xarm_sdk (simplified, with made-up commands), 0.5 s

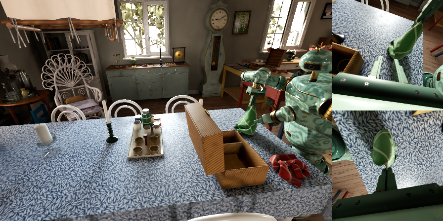R 446 -23 216, 13 4 -99, 95 30 14, 2. L 461 180 193, 31 -70 -64, -92 -39 -1, 28. Base. Camera 857 1073 683, 16 -88 -44, -99 -17 -3
right.set_servo_cartesian([446.3, -23.2, 215.9, 172.2, 0.2, 107.4])
right.set_gripper_position(15)
left.set_servo_cartesian([460.7, 180.5, 192.7, -179.4, -50.2, -67.3])
left.set_gripper_position(214)
base.move(0.0, 0.0, 0.0)

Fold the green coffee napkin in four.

right.set_servo_cartesian([471.4, -46.3, 294.7, 166.3, 0.3, 106.2])
right.set_gripper_position(0)
left.set_servo_cartesian([461.3, 180.0, 192.1, -179.4, -50.2, -67.3])
base.move(0.0, 0.1, 0.0)
